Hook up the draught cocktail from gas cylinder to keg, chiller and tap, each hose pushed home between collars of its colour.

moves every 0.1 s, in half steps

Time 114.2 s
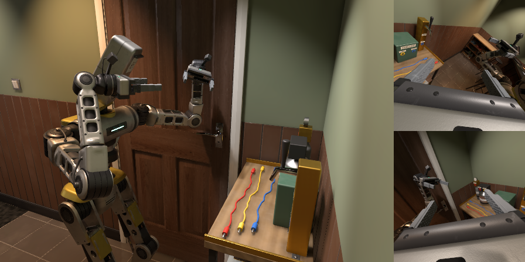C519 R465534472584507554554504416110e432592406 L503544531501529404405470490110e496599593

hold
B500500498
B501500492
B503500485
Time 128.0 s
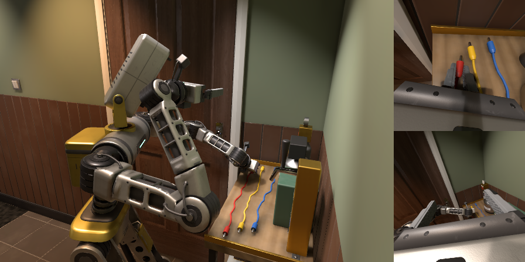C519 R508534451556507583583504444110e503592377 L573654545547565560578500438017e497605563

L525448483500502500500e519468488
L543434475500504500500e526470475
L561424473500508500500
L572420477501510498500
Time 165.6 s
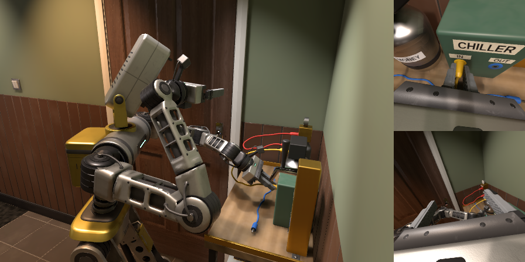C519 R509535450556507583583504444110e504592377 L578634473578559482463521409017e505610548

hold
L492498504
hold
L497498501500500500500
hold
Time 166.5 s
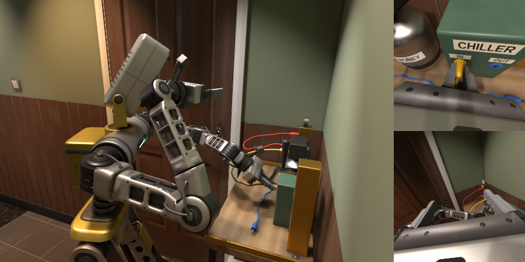C519 R508534451556507583583504444110e504592377 L578634473578559482463520409017e505610548

hold
hold
L500500500500500500512
hold
L500500500500500500512
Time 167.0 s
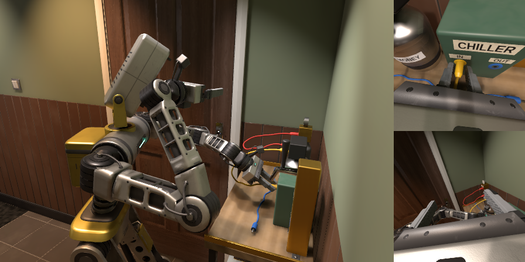C519 R508534451556507583583504444110e504592377 L578634473578559482463520409029e505610548

L490494503
L476488507
L464480500500504500500
L455478488499510502500
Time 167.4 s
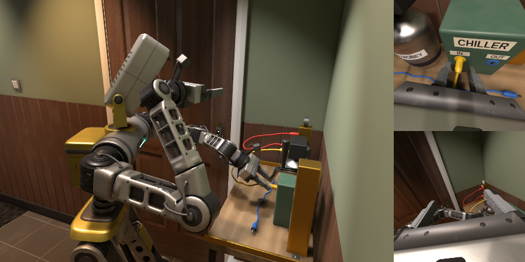C519 R508534451556507583583504444110e504592377 L573631473578559481462520410040e504609550

L458484470497516503500
L467498454497524503503
L476510449497530503500
L477514456496534505500
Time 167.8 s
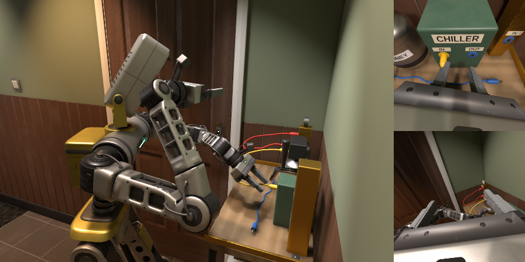C519 R508535451556507583583504444110e504592377 L566629466574560469450518416043e504609550

L477514469494536506500
L478510479494536504500
L477510481494536504500
L478512479496536505500
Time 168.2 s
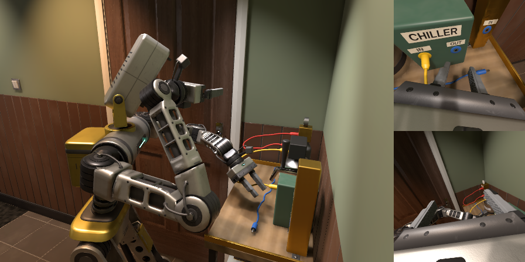C519 R508534451556507583583504444110e504592377 L561632459558561447426512434043e502609555

L478514477495536507500e501482509
L479514476495536507500
L478514473496536505500
L476516472498536506500
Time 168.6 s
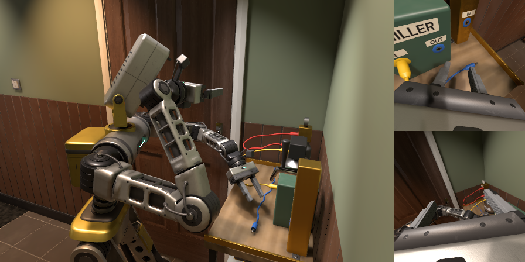C519 R508535451556507583583504444110e504592377 L556636454539561431411507455043e502606556

L478516477497536508500
L483518483495536507500
L488522485496532505500
L493526483496528505500
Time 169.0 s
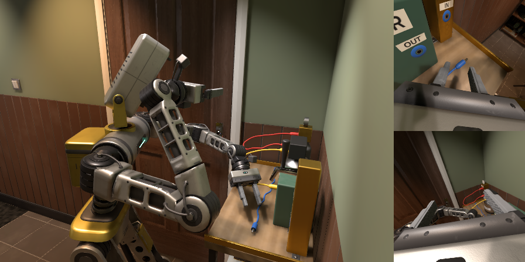C519 R508534451556507583583504444110e504592377 L553640450518561423402502479043e503608552

L497528480499520504500
L500528477499512502500
L501520479
L502512488500502500500
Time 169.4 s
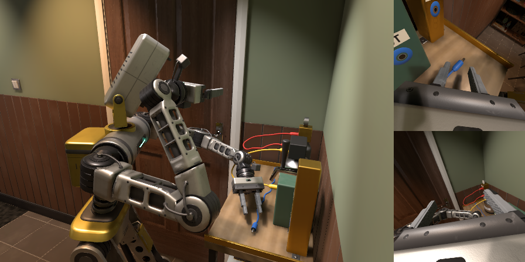C519 R508534451556507583583504444110e504592377 L552645445508560421401500489043e505612546

L501506496
hold
hold
L500504489
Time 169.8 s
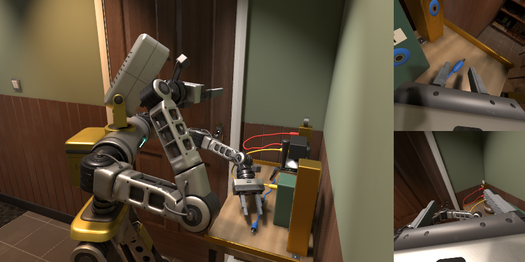C519 R508534451556507583583504444110e504592377 L553646445508560421401500490043e505612546

L503512480
L505520474
L504524478
L502524484
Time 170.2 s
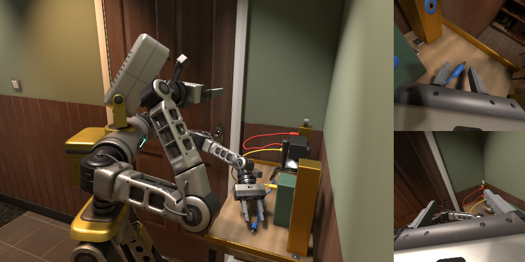C519 R508535451556507583583504444110e504592377 L553650440508560421401500490043e506614541

L501524490
L502518494
L501512498
hold
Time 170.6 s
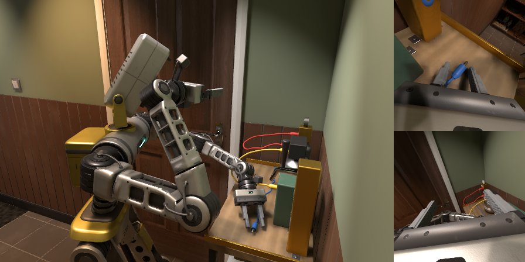C519 R508534451556507583583504444110e504592377 L554654438508560421401500490043e506616539

hold
L500500500499500497460
L500500500499500497460
L500500500500500500463
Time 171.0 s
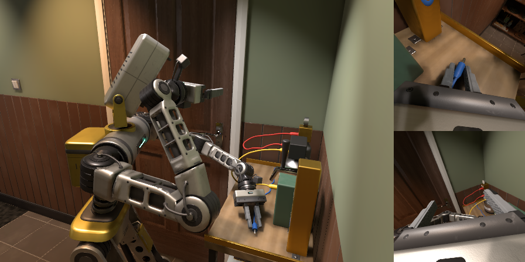C519 R508534451556507583583504444110e504592377 L554654438509560420401501490017e505616539

hold
hold
hold
L501488498500498500500
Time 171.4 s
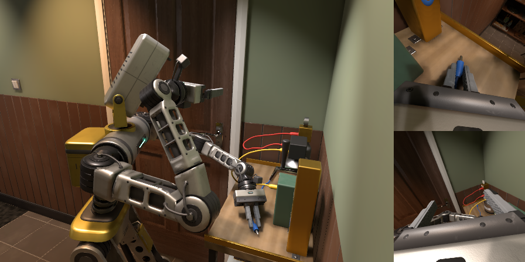C519 R508534451556507583583504444110e504592377 L554654438508560420401500490017e505616539

L502476494499496502500
L507466475499488502500
L511464451497478503500
L514466437494470504500
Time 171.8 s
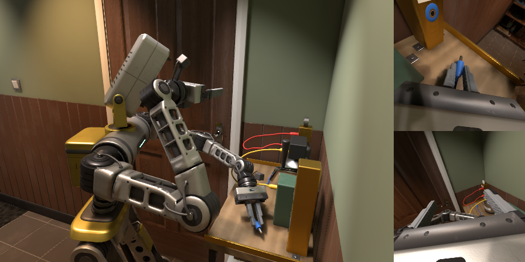C519 R508534451556507583583504444110e504592377 L555647433515559421402499481017e508613537

L513472434494466506500
L506474441495464507500
L500474451495462507500
L495476466495462507500
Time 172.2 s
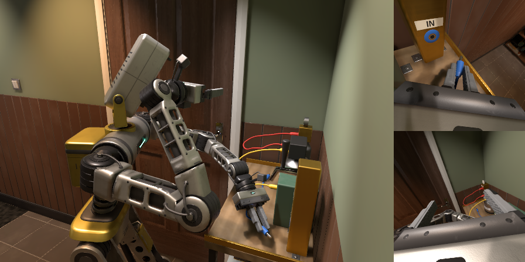C519 R508534451556507583583504444110e504592377 L556642420532558425410493456017e511609528

L493480476495462507500
L496482488495462507500
L501484496496460505500
L513486511496460505500
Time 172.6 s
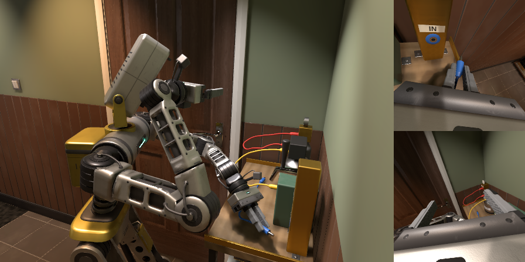C519 R508534451556507583583504444110e504592377 L555638417550557435426488433017e510613522

L520488522495462507500
L521490531495464507500
L514490533496464505500
L506490530496468505500
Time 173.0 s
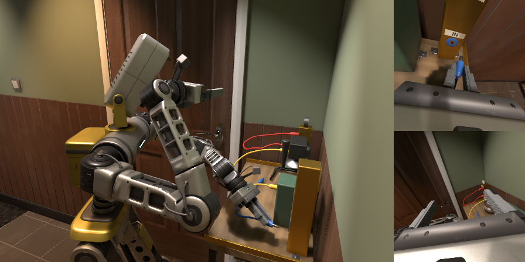C519 R508534451556507583583504444110e504592377 L559635423563558449448482416017e509616520

L505490523496472505500
L511494512497480503500
L518496502499488502500
L517498500500494500500
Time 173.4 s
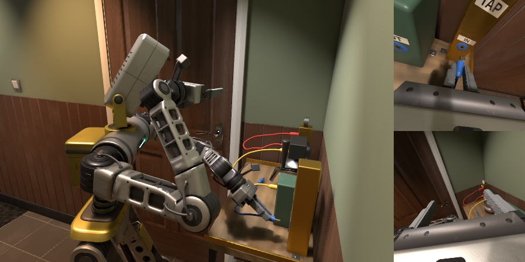C519 R508534451556507583583504444110e504592377 L562634426569559458462479410017e508616518

L510498497500498500500
hold
hold
hold
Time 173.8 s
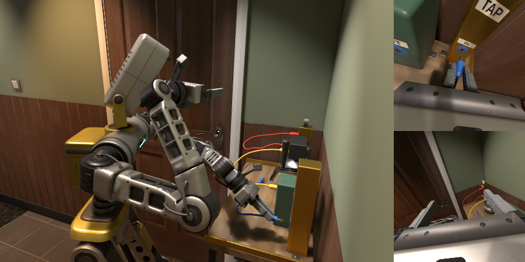C519 R508534451556507583583504444110e504592377 L563633425569559458463479409017e509616517

L508500496
L517500493
L522500493
L520500490
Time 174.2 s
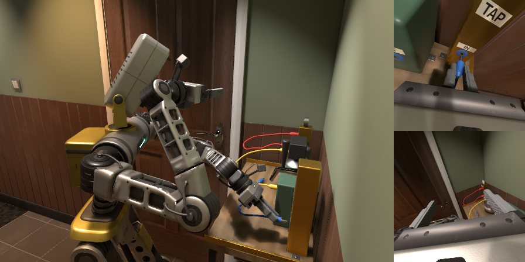C519 R508535451556507583583504444110e504592377 L566633424569559458463479409017e509615515

L520498490
L522498491
L522500493499498497500
L522498491
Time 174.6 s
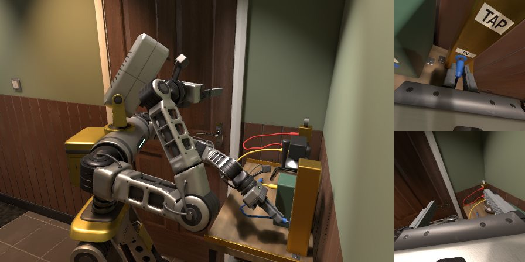C519 R507534451556507583583504444110e504592377 L569633423569559459464479409017e509614513

L532498488495498496500
L532498488492500497500
L534498489485500499500
L536498489478498501500
